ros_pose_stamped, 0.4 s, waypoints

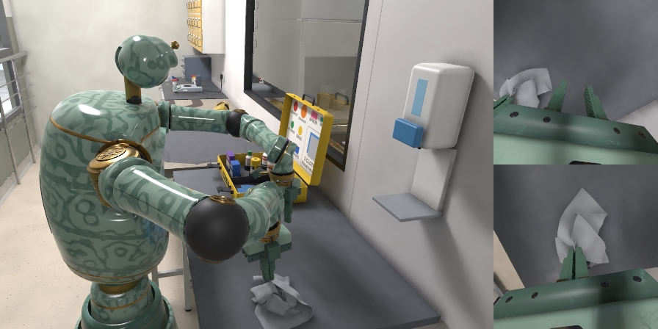R 407 -254 80, 10 1 -99, 97 21 10, 2. L 487 -75 119, 6 -9 -99, 84 54 0, 34. Base. Camera 223 -944 663, 16 91 -38, 99 -16 3
right_pose: {position: {x: 0.4068, y: -0.2536, z: 0.0798}, orientation: {x: 0.626, y: 0.778, z: 0.035, w: 0.037}}
right_gripper: {position: 0.0023}
left_pose: {position: {x: 0.4871, y: -0.0746, z: 0.1192}, orientation: {x: 0.480, y: 0.875, z: -0.026, w: 0.047}}
left_gripper: {position: 0.0344}
base: {forward: 0.0000, left: 0.0000, turn_left: 0.000}

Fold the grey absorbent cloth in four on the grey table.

right_pose: {position: {x: 0.4021, y: -0.2697, z: 0.0957}, orientation: {x: 0.654, y: 0.756, z: 0.005, w: 0.010}}
right_gripper: {position: 0.0000}
